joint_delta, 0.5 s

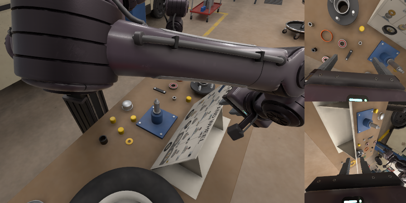R joints 116 30 -131 77 -40 65 90, 543 -95 291, -30 60 -75, -83 22 50, 30. L joints 96 60 -101 141 -84 -3 0, 301 200 180, 0 0 -100, 17 -98 0, 110. Torso joints 783. Base. Camera 453 -489 664, -25 66 -71, 95 32 -4

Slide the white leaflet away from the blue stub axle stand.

R446497538531515429523500 B500500500
